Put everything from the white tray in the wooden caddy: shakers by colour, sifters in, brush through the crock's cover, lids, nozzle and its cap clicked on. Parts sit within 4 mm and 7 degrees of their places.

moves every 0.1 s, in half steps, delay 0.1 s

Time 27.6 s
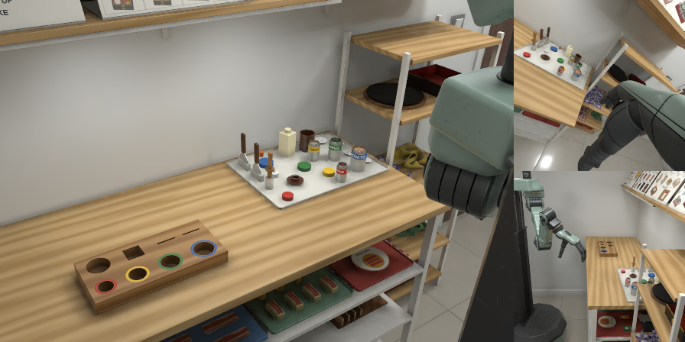C530 R664650572500600500464500593115t519487648i527625649m505626650r484626645e640651497

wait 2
Ri501500500m501500500r500488501
Ri502500500m502500500r500451492
Ri503500500m502500500r502431465
Rm502500500r503443438
Rr504475447
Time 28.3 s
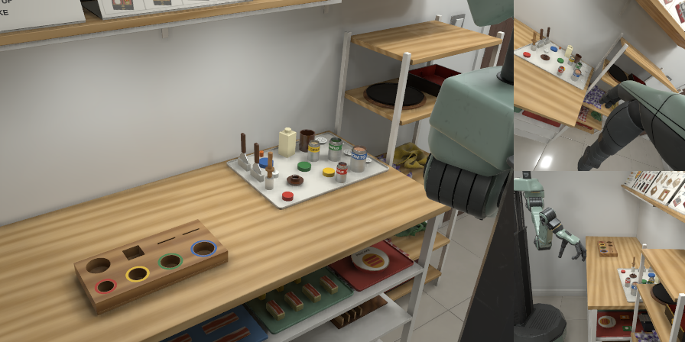C530 R664650572500600500464500593115t519487648i530625649m507626650r484561621e640651497

hold
Rr500500492
hold
B500500497
B500500491
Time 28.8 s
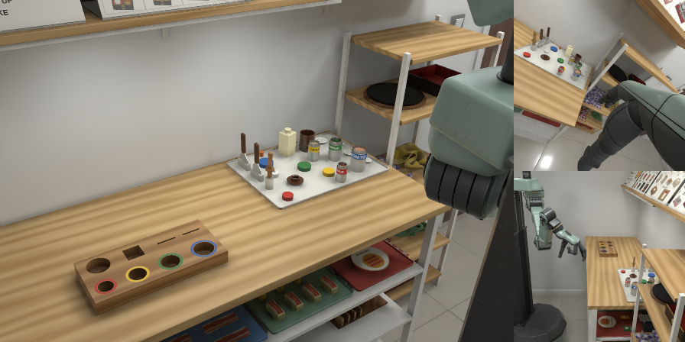C530 R664650572500600500464500593115t519487647i530625649m508626650r487548580e640651497

B500500482
B500500473
R503500498 B500500464
B500500457
B500500451
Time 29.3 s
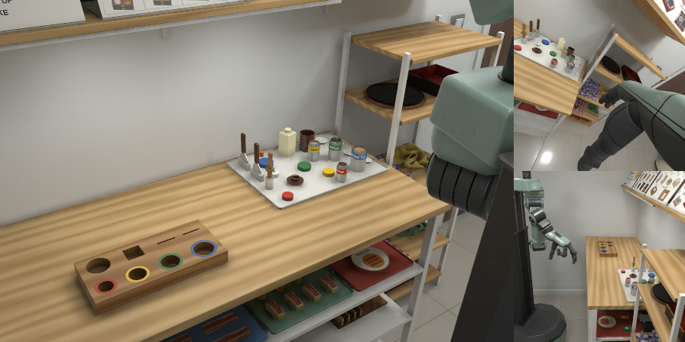C530 R680650563500600500473500596115t519487647i530625649m508626650r487548580e647651492

B500500446
R502498499 B500500441
B500500438
B500500436
R499500498 B500500436
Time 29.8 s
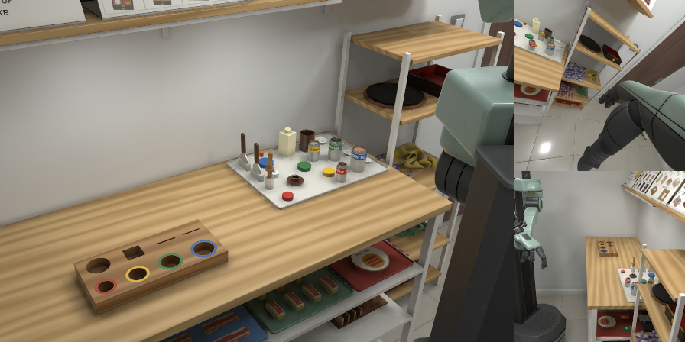C530 R713650540500600500495500600115t519487647i530625649m508626650r487548580e664651478

B500500437
B500500439
B500500442
R498500501 B500500447
B500500452
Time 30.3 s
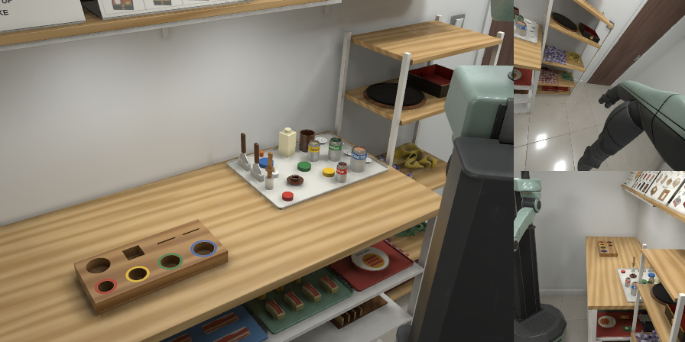C530 R740650507500600500519500598115t519487647i530625649m508626650r487548580e678651458

B500500459
B500500467
B500500475
R498500504 B500500484
B500500493
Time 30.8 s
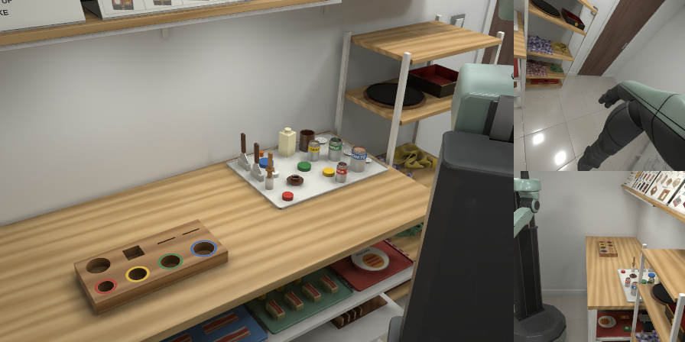C530 R751650486500600500531500595115t519487647i530625649m508626650r487548580e685651445

B504500499
B513500501
R500500504 B523500501
B533500500
B542500500
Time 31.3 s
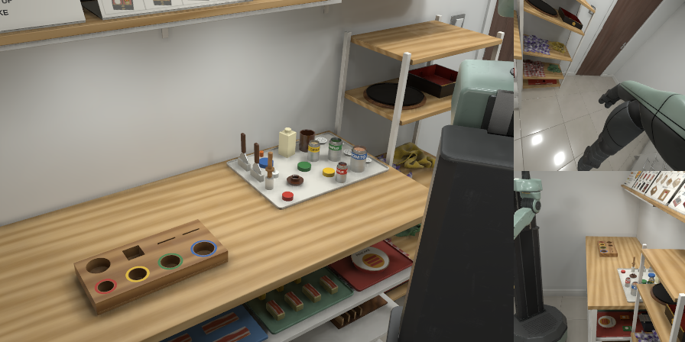C530 R754649492500600500532499595115t519487647i530625649m508626650r487548580e687651449

B548500500
B553500500
B556500499
B557500499
B557500499
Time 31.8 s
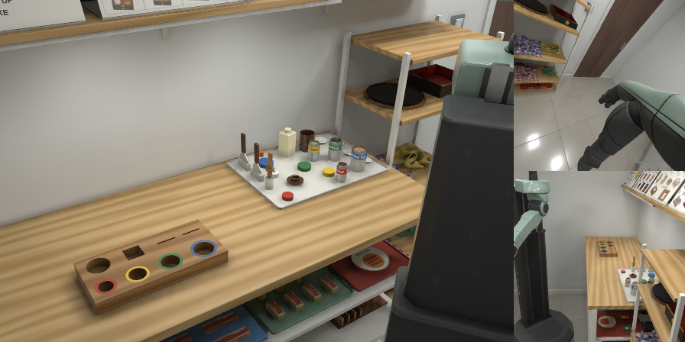C530 R763650520500600500532500595115t519487647i530625649m508626650r487548580e695651475

B554500500
B548500500
B541500500
B534500500
B524500500
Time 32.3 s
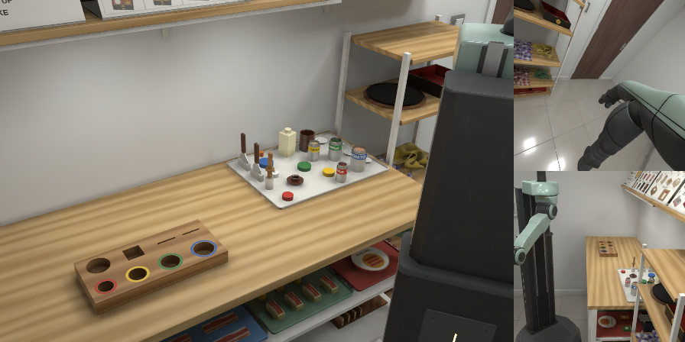C530 R772650545500600500532500595115t519487647i530625649m508626650r487548580e705651502

B514500500
B505500501
B500500506
B500500515
B502500524
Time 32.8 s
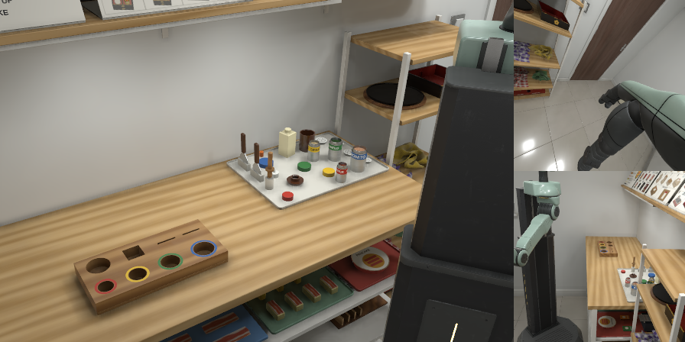C530 R773650551500600500531500595115t519487647i530625649m508626650r487548580e707651509

R500502507 B502500532
B503500539
R497500502 B504500546
B504500552
B504500556
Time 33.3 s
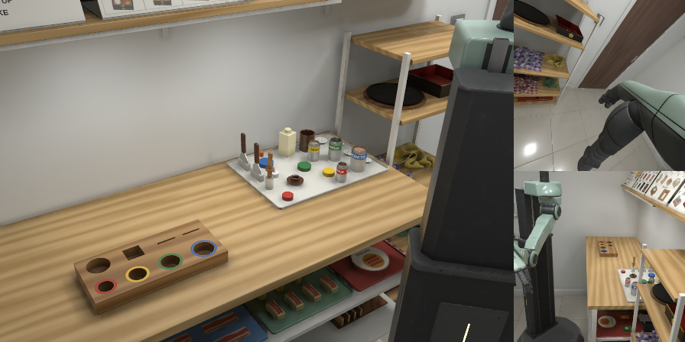C530 R760650576500600500517500599115t519487647i530625649m508626650r487548580e701651523

B504500560
B505500563
B505500564
B505500564
B505500564
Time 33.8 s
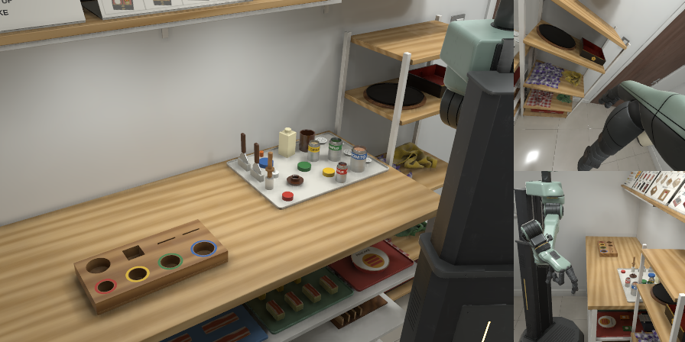C530 R731650611500600500493500600115t519487647i530625649m508626650r487548580e688651545

B505500562
B504500558
B504500553
B504500548
B503500542
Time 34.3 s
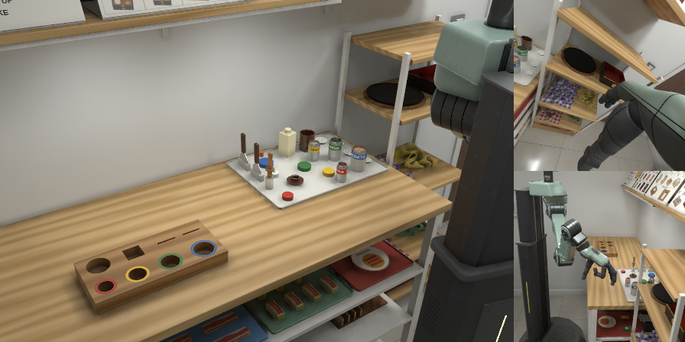C530 R698650637500600500471500596115t519487647i530625649m508626650r487548580e670651563

B502500535
B502500527
R503498498 B502500519
B501500510
R502500499
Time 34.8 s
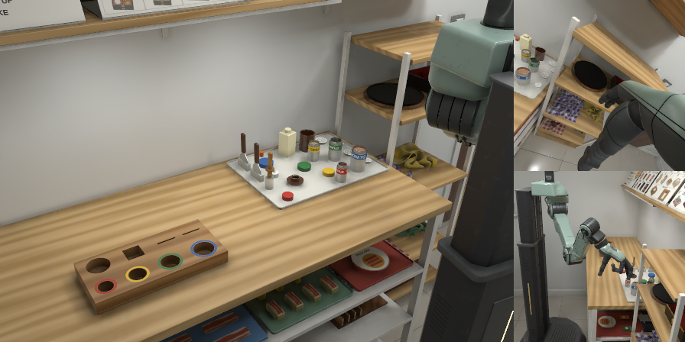C530 R680650646500600500460500592115t519487647i530625649m508626650r487548580e659651571

hold
hold
hold
hold
R482508492507502496500t500501501i500496501m500499500
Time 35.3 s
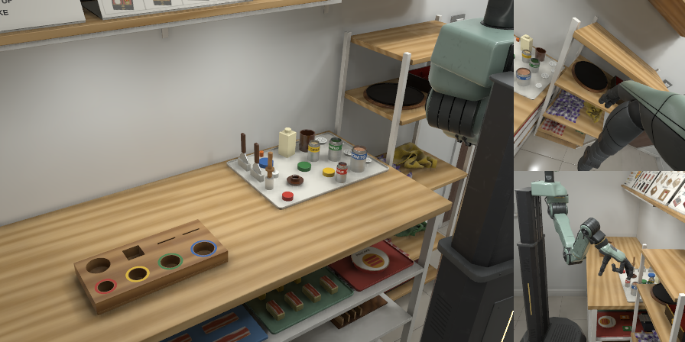C530 R680650646500600500460500592115t519487647i530625649m508626650r487548580e659651571

R462516483515504494500t500505501i500493501m500495500
R443524474515504494500t500508501i500490500m500492500
R428528468510504497500t500510501i500490500m500490500
R418536467506506499500t500509501i500491500m500490500
R412540466505508501500t500507500i500491500m500490500
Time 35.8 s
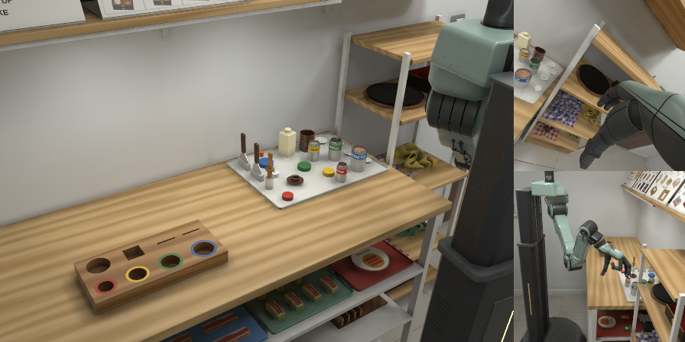C530 R666655641505599511464492593099t520496649i530612650m508616650r487548580e650666565

R410540465504508502500t500504499i500490500m500489500
R409538463504508502500t500503498i500496500m500490500
R408538466502506503500t500506500i500496500m500495500
R407540469500506504500t500509500m500497500
R409542475499508505500t500503500i500497500m500497500
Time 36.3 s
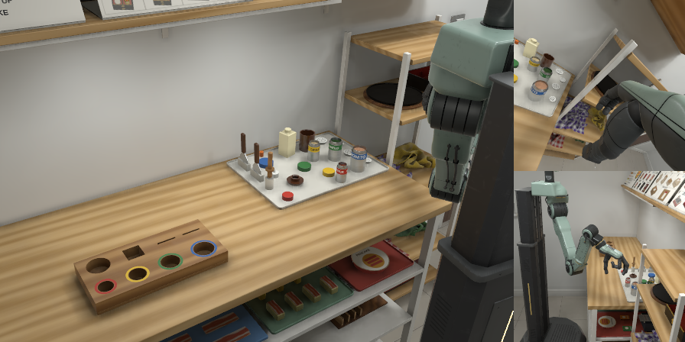C530 R641666631505599515471487595076t520506649i530601650m508602650r487548580e633684554

R408540482494508506500t500513500i500492500m500491499r500501497
R406540491491506505500t500500499i501500500m500499500r500501500
R407540499491508505500t500501500i500501500r500500501
R408540513491508505500t500497500i500504500m500504501
R410538528493508504500m500502500
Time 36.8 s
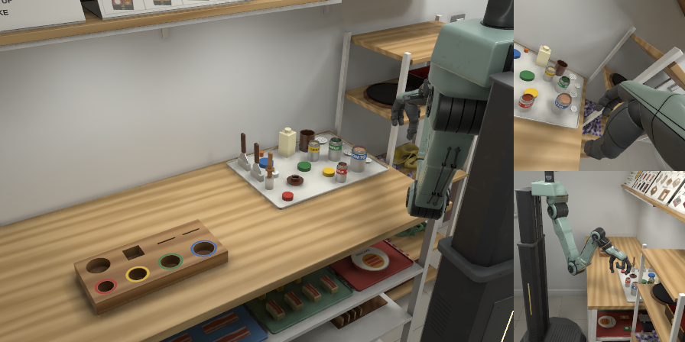C530 R615678628501600509480491598067t520512649i531598650m508599650r487548579e616693546

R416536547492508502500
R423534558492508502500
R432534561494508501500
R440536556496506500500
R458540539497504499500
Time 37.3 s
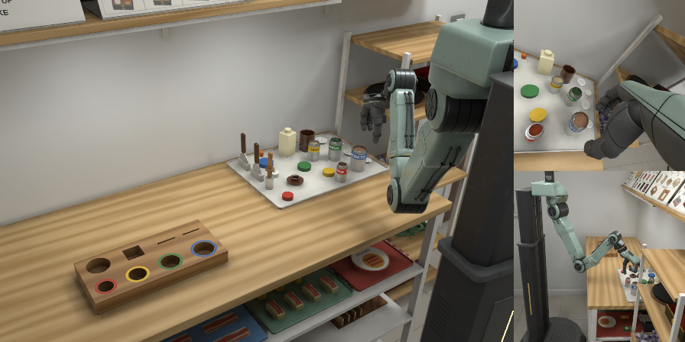C530 R593688641500600501488499599069t520512649i531600650m508600650r487548580e604692549

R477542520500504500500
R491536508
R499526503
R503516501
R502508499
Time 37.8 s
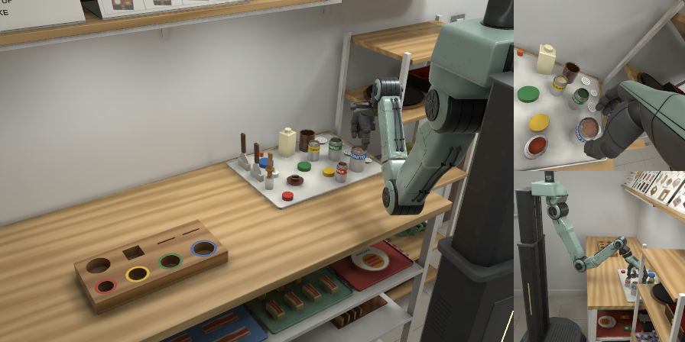C530 R588698645500600500490500599069t520512649i531600650m508600650r487548580e600692548

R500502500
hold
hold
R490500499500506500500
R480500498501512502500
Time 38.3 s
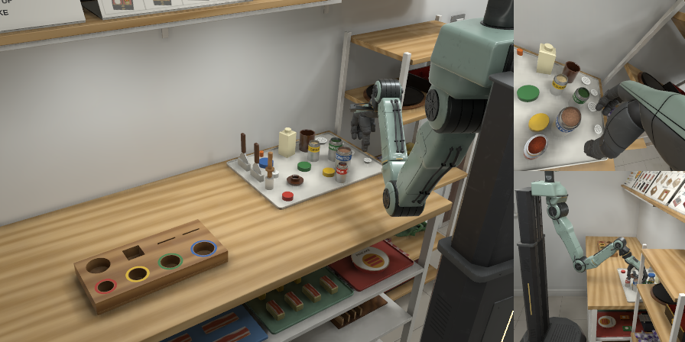C530 R588698645500600500491500600069t520512649i531600650m508600650r487548580e601693547

R473500497502516499500
R470500497502520499500
R477500497500516500500
R486500499500510500500
R493500500500506500500
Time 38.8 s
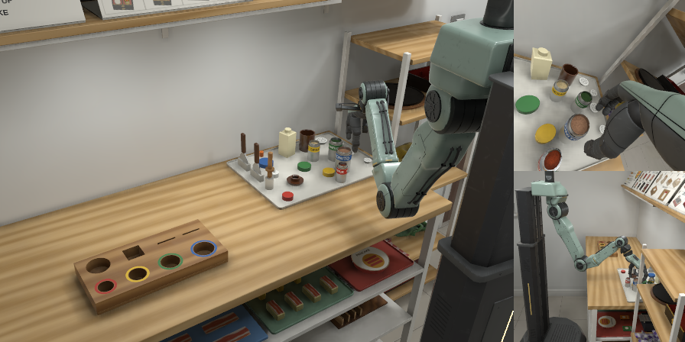C530 R582698645500600501506499600069t520512649i531600650m508600650r487548580e596693546

R497500499
hold
hold
hold
R495500499500506500500
R490500499500514500500
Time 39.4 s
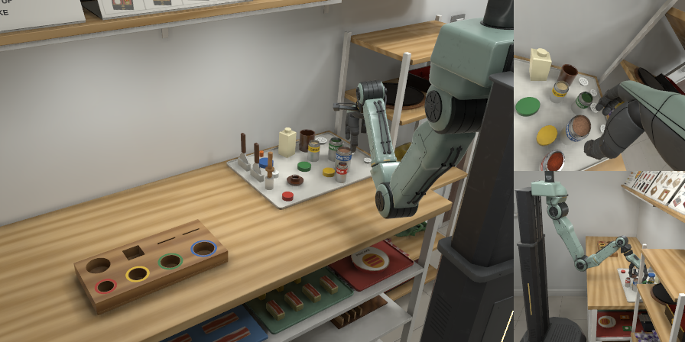C530 R581698645500600501507499600069t520512649i531600650m508600650r487548580e595693546

R487502498500520500500
R485502498500522500500
R484502496500524500500
R486502496500524500500
R486502496500524500500
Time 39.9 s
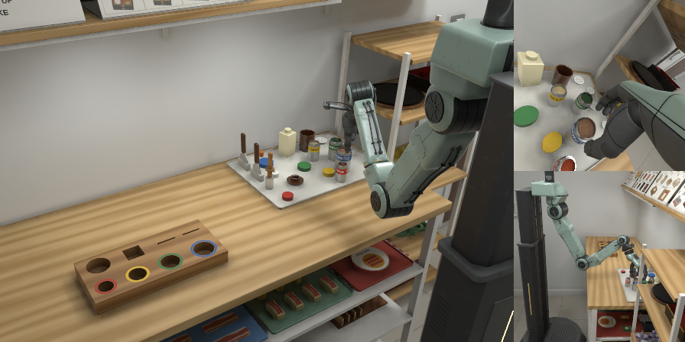C530 R577699644500600501526499597069t520512649i531600650m508600650r487548580e591693546

R487508498500522500500
R490530499499514498500
R495548499
R499544498500500500500
R500530500
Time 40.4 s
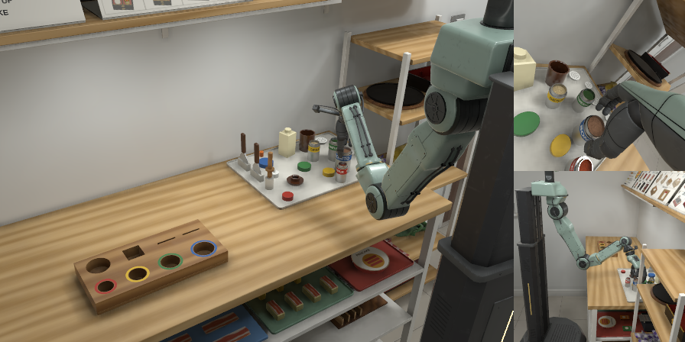C530 R574705643501600500541499591069t520512649i531600650m508600650r487548580e589693544

R500516500
hold
hold
hold
Rt500504500i500497500m500497500
Rt500505500i500495500m500495500
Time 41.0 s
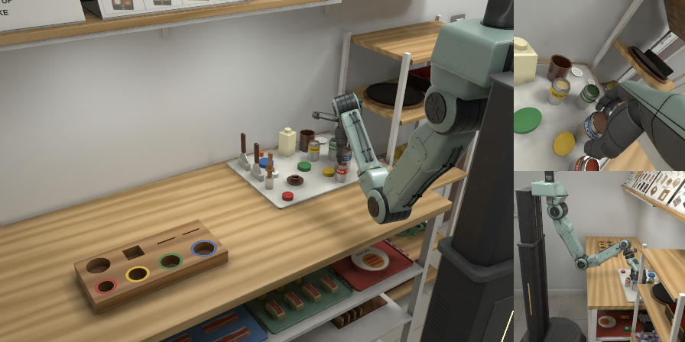C530 R574709643500600501541499591069t520512649i531600650m508600650r487548580e590694542

Rt500505500m500495500
Rt500504500i500495500m500495500
Rt500504500i500495500m500495500
Rt500504500i500495500m500495500
Rt500504500i500495500m500495500
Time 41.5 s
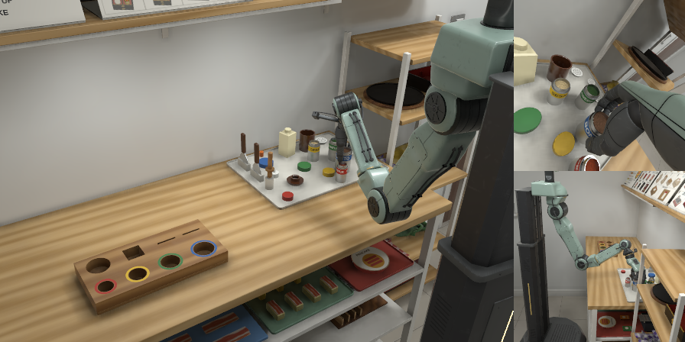C530 R574709643500600501541499591053t520519649i531592650m508592650r487548580e590694542

Rt500504500i500494500m500495500
Rt500499500i500494500m501500500
Rt500507499i500497499m500498499r500500499
Rt501515497i499495498m500494498r500500497
Rt501521496i499493498m499491497r500500496
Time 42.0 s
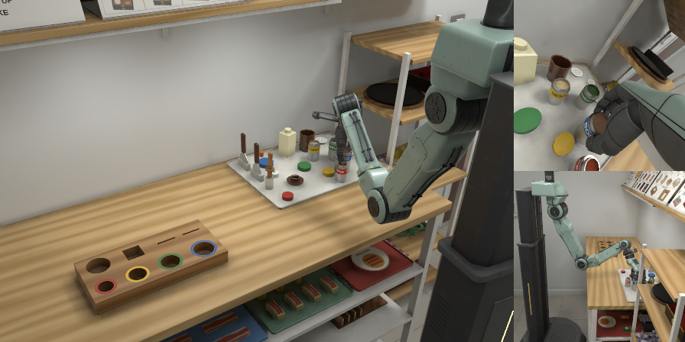C530 R574709643500600501541499591048t520521649i531587650m508589650r487548579e590694542

R500490500i499491499r500500496
R500470500500498500500t501519497i499490499m500490498r500500497
R498448497500492500500i499490498r500500497
R494430490500484500500r500500497
R482420478498478501500r500501497
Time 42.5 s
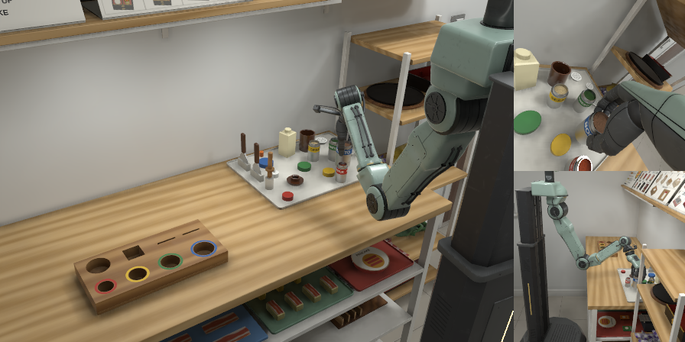C530 R574701643500600501537499593046t520522649i531587650m508588650r487548573e589693544

R468418466498474501500t501520496r500501497
R454432450500470500500
R442450437500472500500r500501497
R434470428500474500500
R432486424504474502500
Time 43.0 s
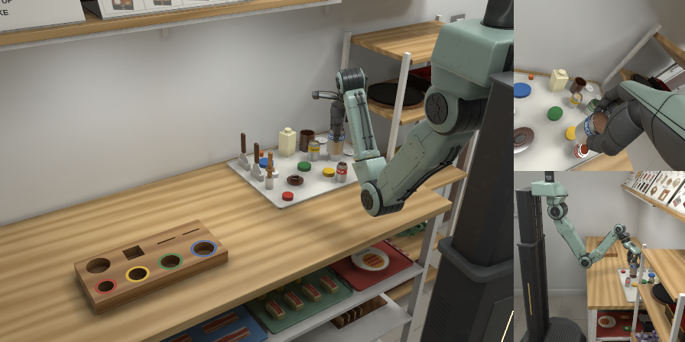C530 R563683630500600502512498599046t520522649i531587650m508588650r487550568e585691547

R433498421506476503500r499502499
R431502420505478504500
R430502421502478503500
R431504422502478503500
R431504422502478503500
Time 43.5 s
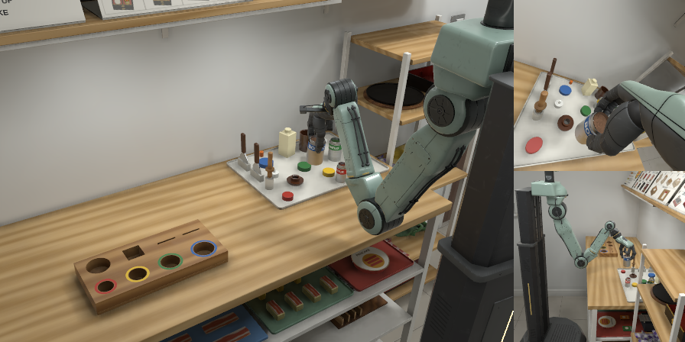C530 R544682608497600507490492599046t520522649i531587650m508588650r486552567e582696534

R433504421502478503500
R433504421501478502500
R432502424499478503500
R431502422499478503500
R431502422499478503500
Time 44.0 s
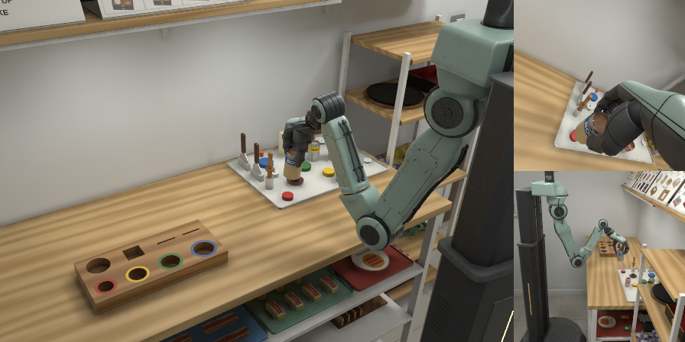C530 R525683587493599509470490595046t520522649i531587650m508588650r486552567e580699522

R432502424498478501500
R432504424498478501500
R430504425497478499500
R432502424496478500500
R431502422496478500500
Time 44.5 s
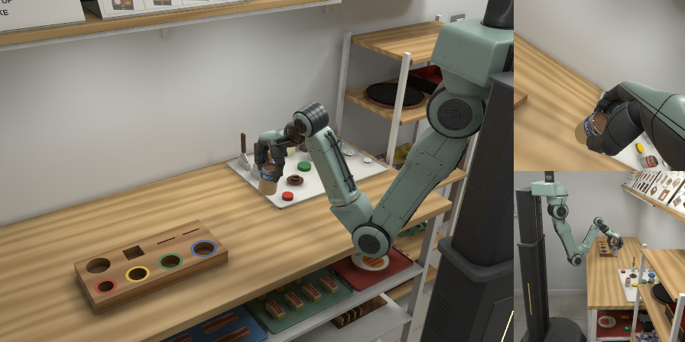C530 R506684566492599507451490587046t520522649i531587650m508588650r486552567e575699515

R432502424496478498500
R430502425496478498500
R430502425495478496500
R430500425497478495500
R430500425497478495500
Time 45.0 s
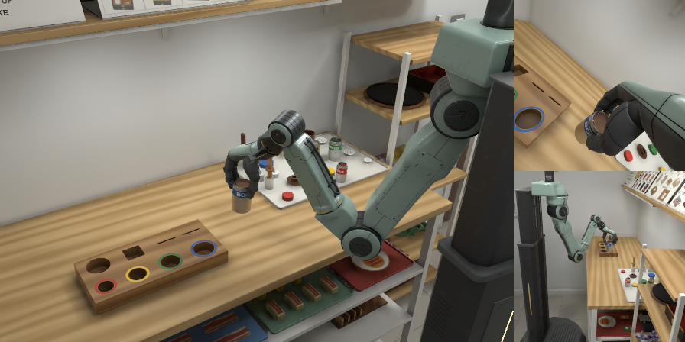C530 R487685544495600503434495575046t520522649i531587650m508588650r486552567e566697510

R432502424497478495500
R432504424497478495500
R435508429498478497500
R443514439498480501500
R459522454499484503500
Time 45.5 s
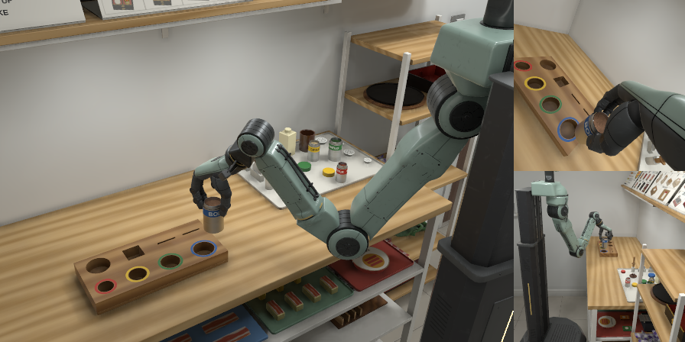C530 R468686524500600501420500560046t520522649i531587650m508588650r486552567e554692504

R481534476498490501500
R495538491
R500532500
R501522502499500503500
R501510502
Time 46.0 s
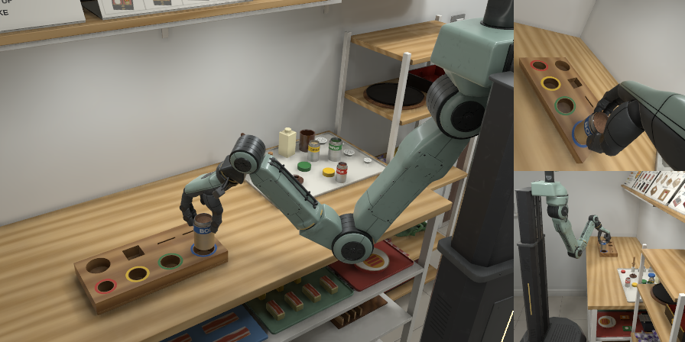C530 R464695519500600500416500555046t520522649i531587650m508588650r486552567e557693502

R500504500
hold
hold
hold
R497506506502500499500
R493516511503500498500
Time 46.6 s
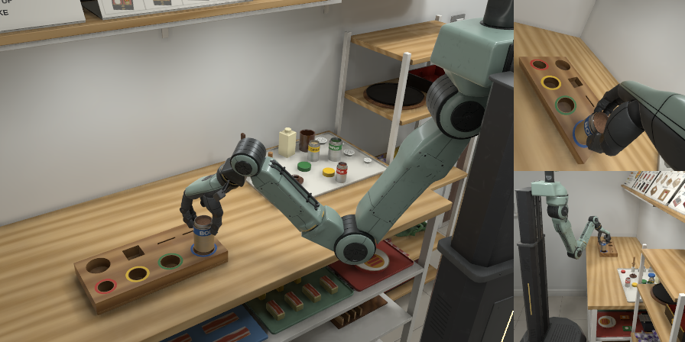C530 R464696519499600500416499555046t520522649i531587650m508588650r486552567e558694502

R493520509503500498500
R498522504
R502526499
R502532499
R500530500
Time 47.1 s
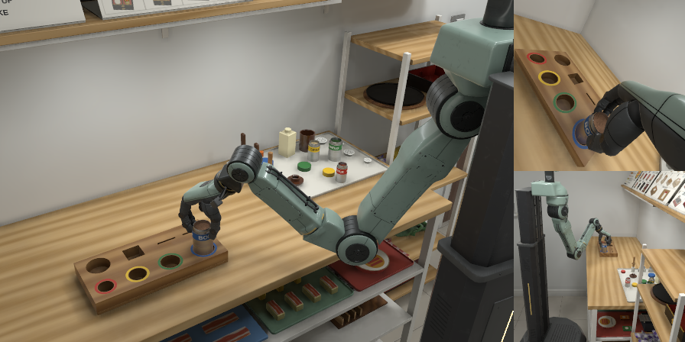C530 R463702521501600502416499554046t520522649i531587650m508588650r486552567e560695502

R500522500
R501510502
hold
R502500499
hold
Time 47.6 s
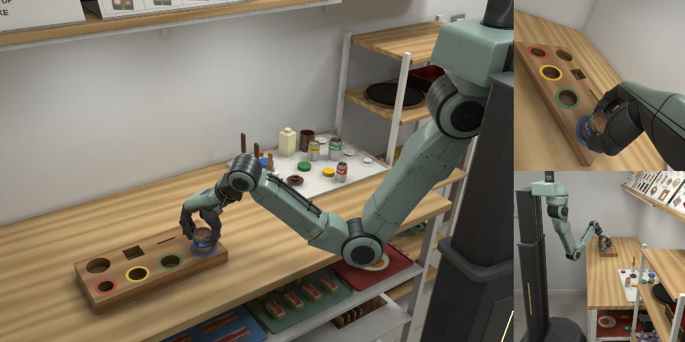C530 R463707521500600502416499555046t520522649i531587650m508588650r486552567e563696502

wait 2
Rt501510499i499495500m500495499
Rt501500500i500499500m500499500
Rt500499500i500501500m500501500
R500500500
Rt499500500i500501500m500501500
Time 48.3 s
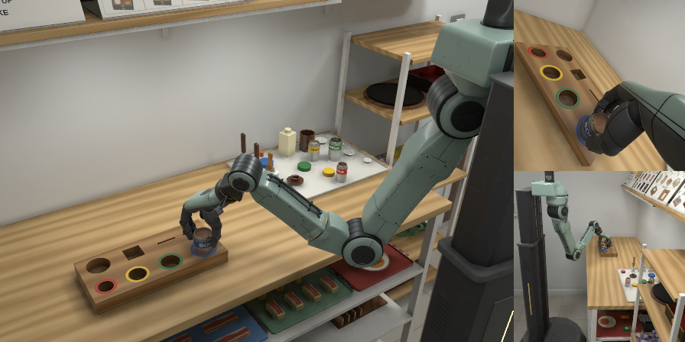C530 R463707520500600502416499554050t520520649i531589650m508589650r486552567e563696502

Rt500499500i500501500m500501500
Rt500496500i500505500m500506500r500500501
Rt500492500i500508500m500508500r500498505
Rt500495500i500507500r500499506
Rt500498500r500499506
Rt500501500r501499506
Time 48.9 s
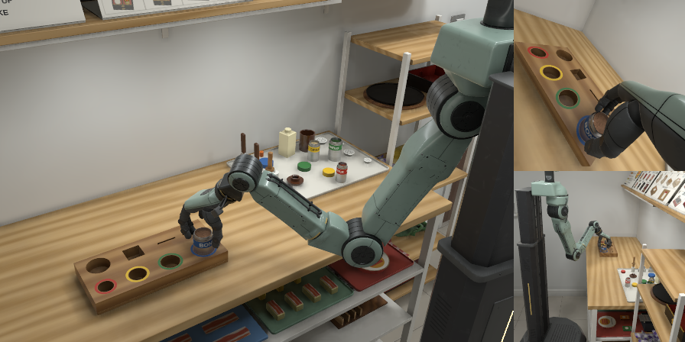C530 R463707520500600502416499554064t520514649i531597650m508597650r486551572e563696502

Rr501498505
Rr500498504
hold
R500498500
Rr500500501
R500488500
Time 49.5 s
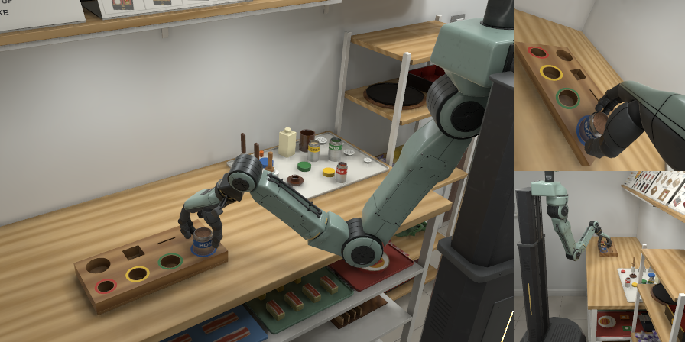C530 R463707520500600502416499554064t520514649i531597650m508598650r486548579e563696502

R501470502500502500500
R512456512500506500500
R529446529500510500500
R549452548500514500500
R566468563500516500500
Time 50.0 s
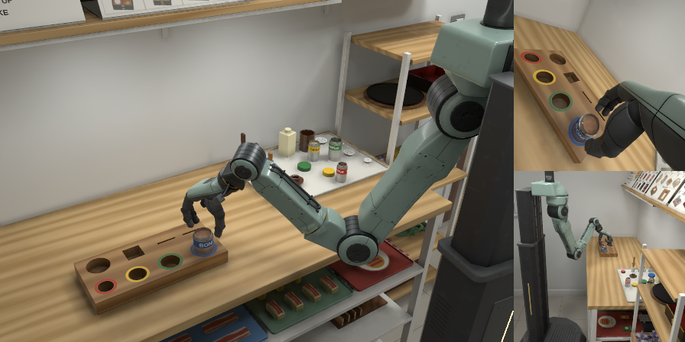C530 R466698524500600502419499558064t520515649i531597650m508598650r486548580e560695503

R575482572499516498500
R576492573499516498500
R576498573500514500500
R576500573502514499500
R576502573501514497500
